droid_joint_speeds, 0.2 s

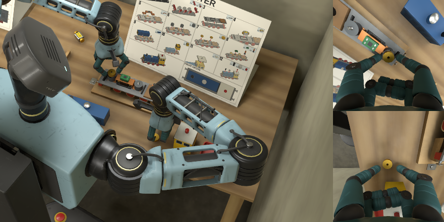R joints 87 56 -104 130 78 -79 65, 352 -171 42, 0 0 -100, 98 17 0, 32, tips 19 -24 131, 19 24 131, -19 -19 81, -19 12 105. L joints 103 28 -110 103 -81 74 -151, 444 74 93, 0 0 -100, -74 67 0, 29, tips 19 23 131, 19 -22 131, -19 19 81, -19 -12 105. Torso joints 677. Base. Camera -388 -540 1459, 48 24 -84, 52 -85 6

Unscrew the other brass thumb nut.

[-0.01, 0.00, -0.01, 0.00, -0.01, 0.01, 0.00, 0.71, 0.000, 0.000, 0.000, 0.000, 0.000, 0.000, 0.000, 0.000, 0.000, 0.000, 0.000, 0.000, -0.03, 0.01, 0.03, 0.01, -0.04, -0.01, -0.17, 0.74, 0.000, 0.000, 0.000, 0.000, 0.000, 0.000, 0.000, 0.000, 0.000, 0.000, 0.000, 0.000, 0.004, 0.000, 0.000, 0.00]
